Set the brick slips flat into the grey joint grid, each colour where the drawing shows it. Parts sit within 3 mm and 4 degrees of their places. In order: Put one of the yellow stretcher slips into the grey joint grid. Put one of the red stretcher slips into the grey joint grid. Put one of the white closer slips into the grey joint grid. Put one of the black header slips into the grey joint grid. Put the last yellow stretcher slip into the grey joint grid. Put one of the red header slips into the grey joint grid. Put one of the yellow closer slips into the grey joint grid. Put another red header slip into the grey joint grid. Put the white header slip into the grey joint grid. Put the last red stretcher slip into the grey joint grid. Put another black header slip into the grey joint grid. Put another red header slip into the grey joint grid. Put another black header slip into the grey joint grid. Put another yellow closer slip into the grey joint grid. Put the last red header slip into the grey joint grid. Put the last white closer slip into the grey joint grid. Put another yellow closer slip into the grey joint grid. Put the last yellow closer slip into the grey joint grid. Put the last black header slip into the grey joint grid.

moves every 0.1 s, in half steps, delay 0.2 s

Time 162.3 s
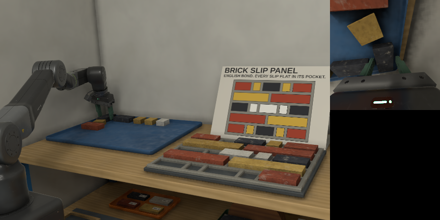C513 R419605707503595531413487548061e390536601

R502498496500500500460
R499498497500500500460
R499498497500500500490
R499498497500500500490
R501498498500500500490
hold
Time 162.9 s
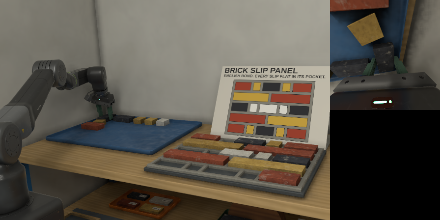C513 R419605707503595532413487548051e390535601

hold
R500498496
hold
hold
hold
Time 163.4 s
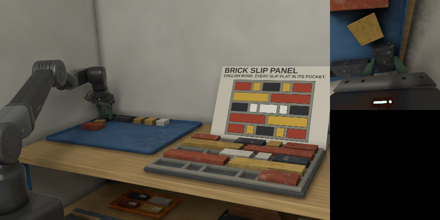C513 R419605707503595532413487548051e390535601

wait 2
R501482498
R502464496
R503444490500498500500
R507434479500494500500
R517440448500486500500
R527454417500476500500
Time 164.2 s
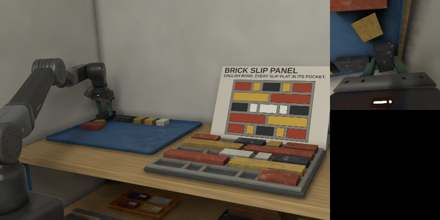C513 R420599707503595531413487548051e390533600

R533468400502472501500
R534480398500470500500
R536488399498470499500
R536492399498472499500
R537496397500472500500
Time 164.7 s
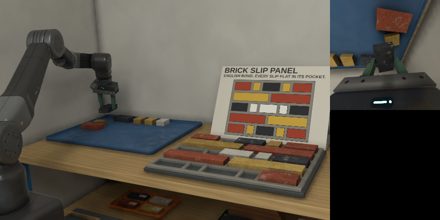C513 R427589686496595532405487528051e395506585

R537496397500472500500
R539496398499470502500
R542496400499470502500
R544498401498472499500
R544498401498472499500
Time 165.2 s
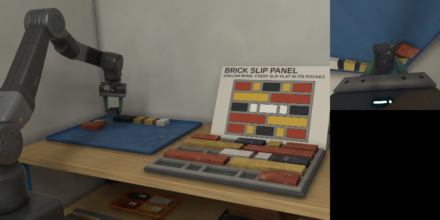C513 R437588659487595530401487500051e402491569

R546496402500470500500
R549496404500470500500
R551498405498472499500
R552498408498472499500
R554498408500470500500
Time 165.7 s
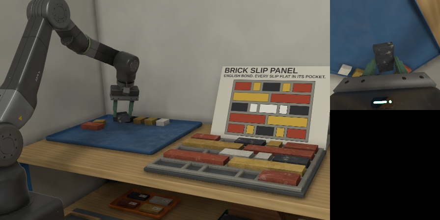C513 R450588632480595525405487473051e410484556

R558496409500470500500
R562498410500472500500
R562498413500472500500
R566498415498470499500
R569498417498470499500
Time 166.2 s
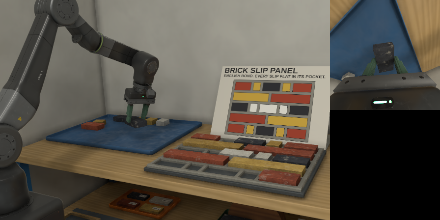C513 R466588607474595519416487448051e419483547

R570498420500472500500
R571498422500472500500
R573498423498472499500
R575500424498472499500
R576504425501476498500
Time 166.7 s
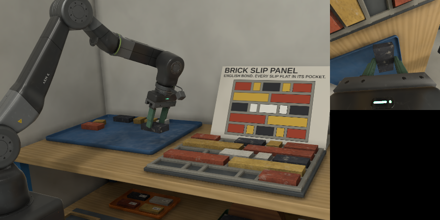C513 R486588585469595511434487426051e431486542

R576510430501482498500
R565516442
R552520453
R536522467
R523522478500500500500
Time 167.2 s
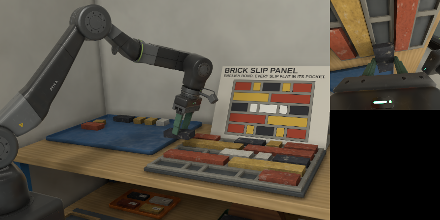C513 R507591566468595505449487415051e445495537

R510512490
hold
hold
hold
hold
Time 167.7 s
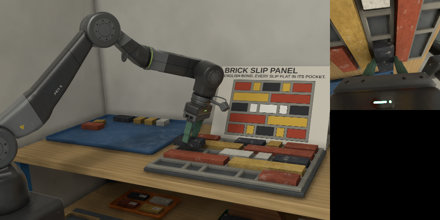C513 R513595560468595505449487415051e450499536

R497496501
R495496502
hold
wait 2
R499506502500498500500
R499518502
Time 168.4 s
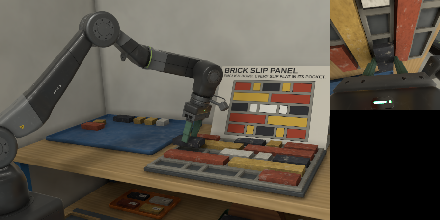C513 R513595561468595505449487415051e450499536

R500526500498498499500
R498524499
R496518498
R498510499
R498502499
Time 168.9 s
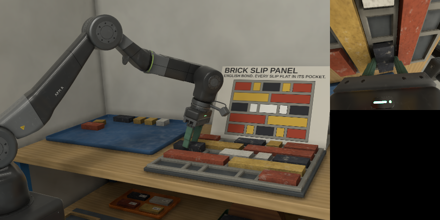C513 R513601561468595503450486415051e452501537

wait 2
R497500501500500500514
R497500501500500500504
R497490501
R497476501
R490460506500502500500
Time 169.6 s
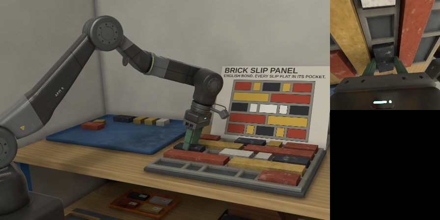C513 R513602561469595504450487414051e452502537

R476452519499506497500
R457458538499514497500
R438470560497522496500
R427482572497526496500
R423490577497526496500
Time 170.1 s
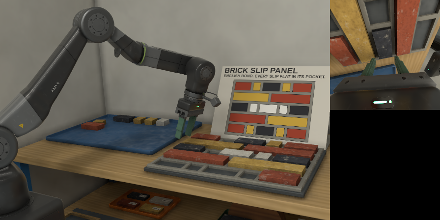C513 R507592567471595506443487419055e446496537

R424494575496528495507
R424496577496528495500
R423498579497528496500
R426498578497526496500
R426498578498526495500
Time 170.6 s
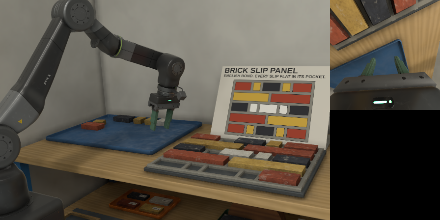C513 R486591589477597509424487437060e431487544

R428498579498528495500
R430498580497528496500
R431500583497526496500
R432500584498526495500
R433498582498528495500
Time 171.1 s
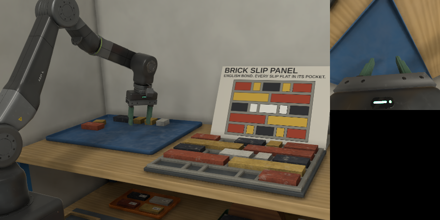C513 R466591611484598511409489459062e417484551

R435498583497528496500
R436498586497528496500
R436498586497528496500
R439498585498526495500
R440500586498526495500
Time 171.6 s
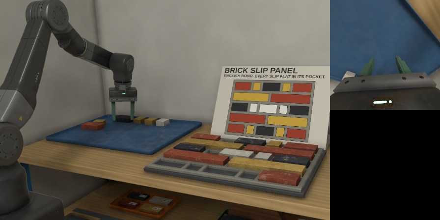C513 R448591635491599511401493485062e406486561

R440500586497528496500
R440498586497528496500
R442500587498526495500
R442504587498524495500
R444506588499520497500
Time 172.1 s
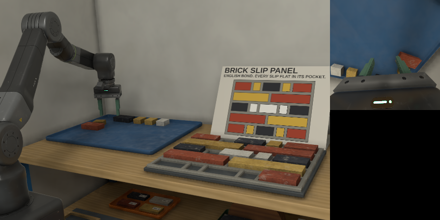C513 R431591659499600509401498511062e397494574

R448510581500514500500
R456516569
R465518552
R477520535
R487514520
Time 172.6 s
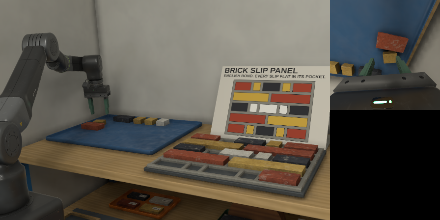C513 R417594681502600508403500524062e389511589

R496506507
hold
hold
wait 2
R503498495
hold
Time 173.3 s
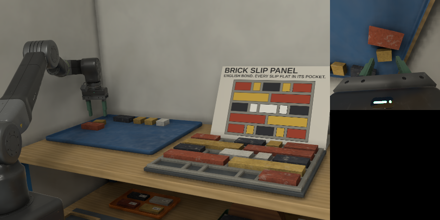C513 R414597685502600508403500524062e387517593

hold
R501498498
hold
R501500498
R501514498
R502530501
R502536501
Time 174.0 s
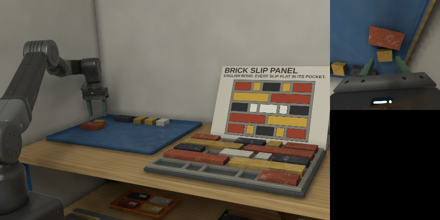C513 R415597685502600508403500524062e387517593

R501530498
R502518496
R502508496
hold
R499498497
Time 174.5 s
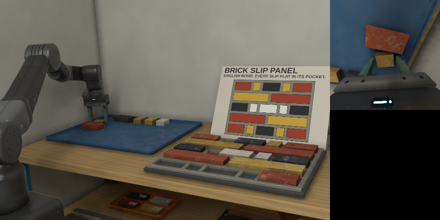C513 R415605685502600508403500524062e388520595

R499498497501500498460
R499498497501500498460
R501498498500500500460
hold
hold
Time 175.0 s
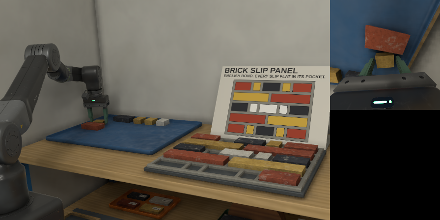C513 R415606685502600509403500524062e388520595

hold
R499496497500500500460
R499496497500500500490
R501498498500500500490
R502498496500500500490
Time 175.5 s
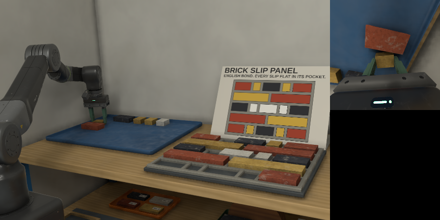C513 R415606685502600508403500524049e388521595

hold
hold
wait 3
R501482498
R502464496
R503446490500498500500
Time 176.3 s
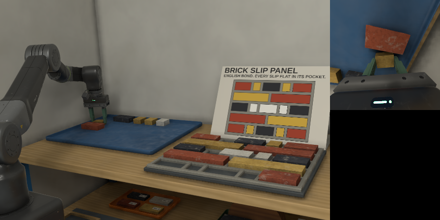C513 R415606685502600508403500524049e388521595

R509438480500496500500
R526442452500488500500
R543456423500480500500
R553470410500476500500
R555482407500476500500
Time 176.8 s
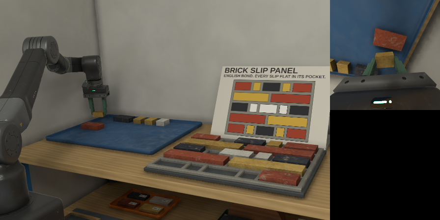C513 R418593680502600508402500519049e389511590

R555490407500476500500
R555494407500476500500
R556496408498476499500
R560496410498476499500
R562498410500476500500
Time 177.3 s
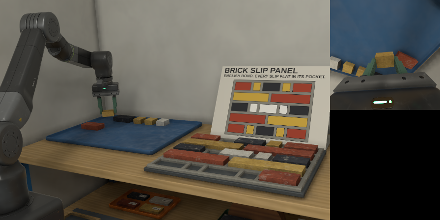C513 R433589656500600509400500496049e396493573

R565498412500476500500
R567498413498476499500
R568498416498478499500
R570498420500478500500
R574498422500476500500
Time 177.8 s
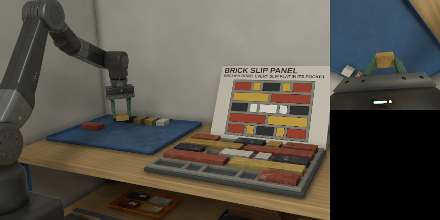C513 R450589632498600509404500473049e404485561

R578498426498476499500
R579498429498476499500
R583498433500476500500
R587498435500476500500
R588498441500476500500
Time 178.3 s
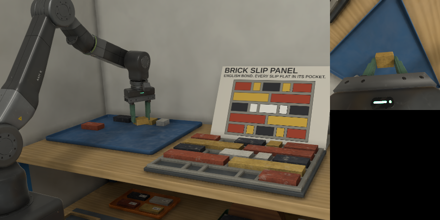C513 R472589611496600508412500452049e415483552

R589498443500476500500
R592498447499476497500
R594498453499476497500
R596498456500476500500
R597498459500478500500
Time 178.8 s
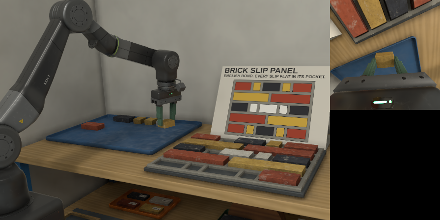C513 R497589595494600506426500433049e429489548

R598500462501478498500
R599502464501476498500
R598506466500480500500
R597510468500486500500
R583516472501492498500
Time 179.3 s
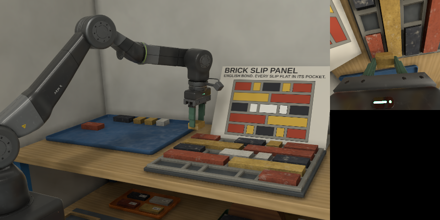C513 R525589585492600505443500418049e447503547

R566520479
R546520486
R532520490
R514512496
R501504498
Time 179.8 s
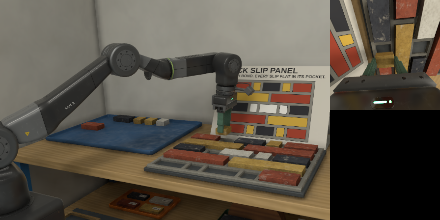C513 R546594578492600505449500414049e463524546

hold
hold
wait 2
R496496500
R495496502
R495496502
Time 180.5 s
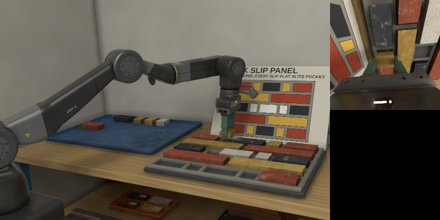C513 R548596578492600505449500414049e465527546

hold
hold
R496510500
R496522500
R497528501498500499500
R498526499
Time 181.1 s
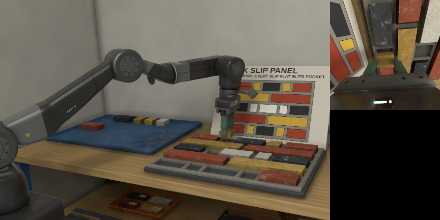C513 R548597578492600505449500414049e464527546

R496520498
R496510498
R497502501
hold
hold
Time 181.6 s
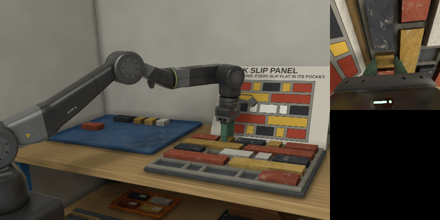C513 R548604578493600504449500414049e465528547

R496500498
hold
hold
R498500499500500500514
R498500499500500500505
hold
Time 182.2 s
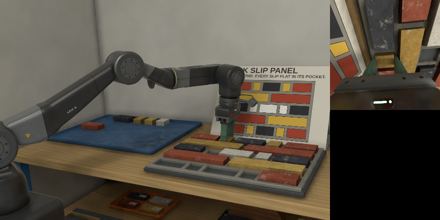C513 R548604578493600504449500414049e465529547

hold
hold
hold
R496496500
R496482500
R496466500
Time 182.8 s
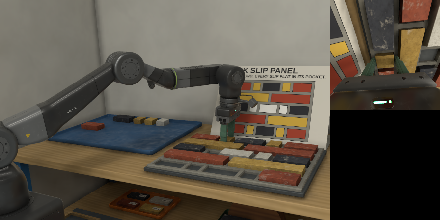C513 R548604578492600504449500414054e465529547

R482452504
R460450510
R431458522499500497500
R408472528
R396482533
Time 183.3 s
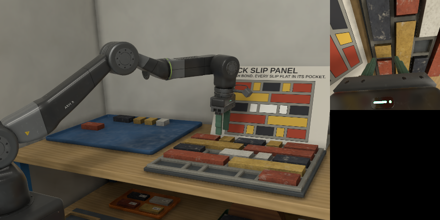C513 R542594580493600504449500414054e461521547

R398488534498500499508
R399494536
R398496538
R397498540500500500500
R398498543498500499500
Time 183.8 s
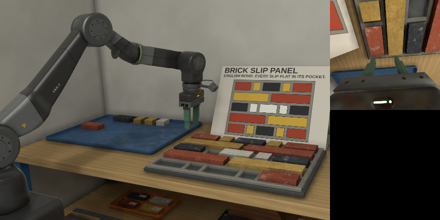C513 R514591589494600503449500414054e442499548

R398498545
R402498547
R404498548501500498500
R406498552499500497500
R406498556
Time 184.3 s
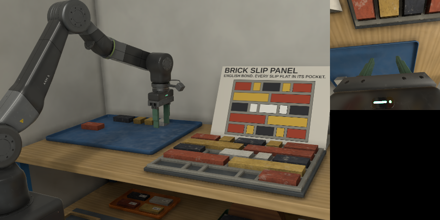C513 R487591602495600502448500414062e426488551

R410498558
R411498561500500500500
R413498565
R415498566499498497500
R418498567
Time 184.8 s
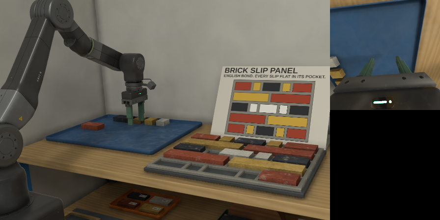C513 R462591618497600501448500414062e412485557

R418498572
R422500574500500500500
R424500575
R425498576500500500500
R427498577
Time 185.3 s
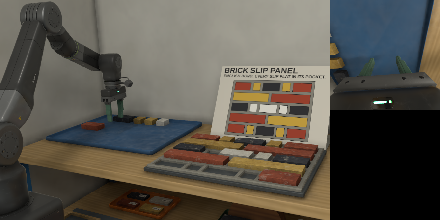C513 R440591638499600500449500414062e400488565

R429500578501500498500
R431506579
R433510578500500500500
R441514568
R452516556
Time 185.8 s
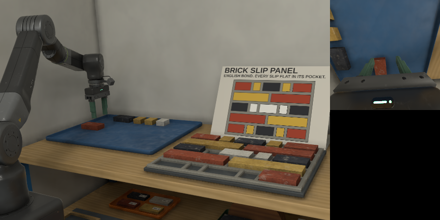C513 R420592660500600500449500414062e391496578

R466518538
R478520524
R489512512
hold
hold
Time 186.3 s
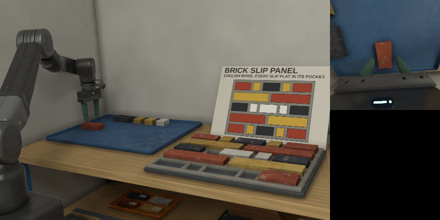C513 R409597672500600500449500414062e385507587

hold
hold
hold
R502498496
R505498496
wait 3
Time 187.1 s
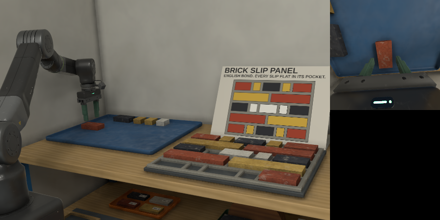C513 R409597672500600500449500414062e385508588

R499516497
R499534497
R501538498
R501528498
R501516498
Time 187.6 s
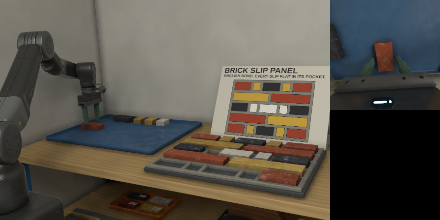C513 R409602672500600500449500414062e385509589

hold
hold
R500498496500500500460
R500498496500500500460
R501498498500500500460
R501498498500500500460
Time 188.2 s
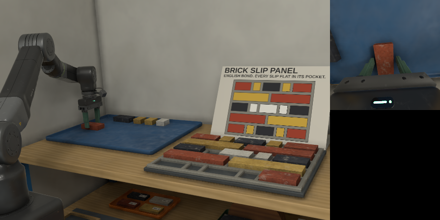C513 R409606672500600500449500414062e385511590

R501500498500500500490
R501498498501500498490
R501498498501500498490
hold
hold
hold
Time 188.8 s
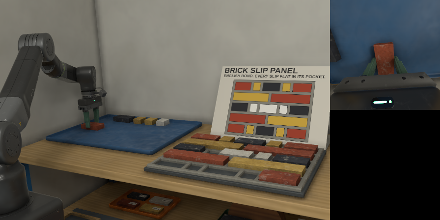C513 R409605672500600500449500414050e385511590

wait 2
R501484498
R502466496
R503446490
R509434482
R526440455
R543454428
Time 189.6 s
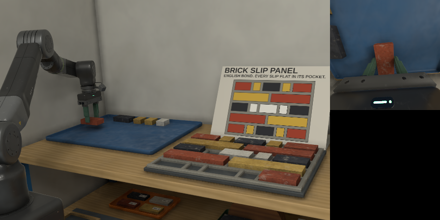C513 R410598671500600500449500414050e385508588

R553468413
R555482409
R556490408
R556494408
R555496407
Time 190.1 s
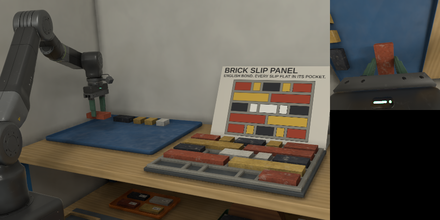C513 R423589651500600500449500414050e390493574

R555496407
R554496408
R555498409
R556498408
R556496408
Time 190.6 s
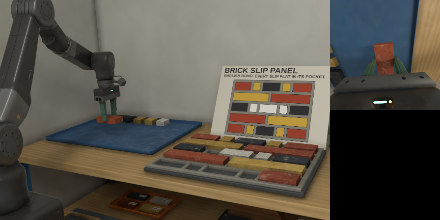C513 R438588626500600500449500414050e397482559

R554496408
R554498408
R554498408
R554498408
R554498408
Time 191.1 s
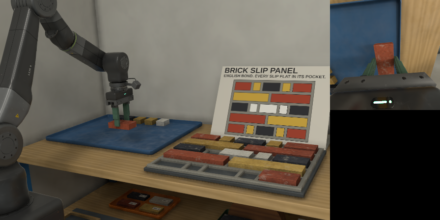C513 R454589601500600500449500414050e403476546

R554498408
R554496408
R554496408
R555498409
R554498408
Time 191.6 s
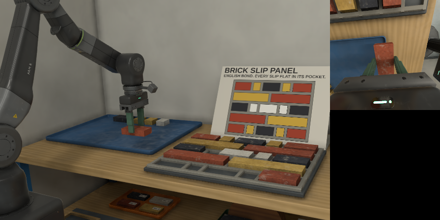C513 R469588576500600500449500414050e408473535

R554498408
R553500410
R553506410
R552510412
R546514423
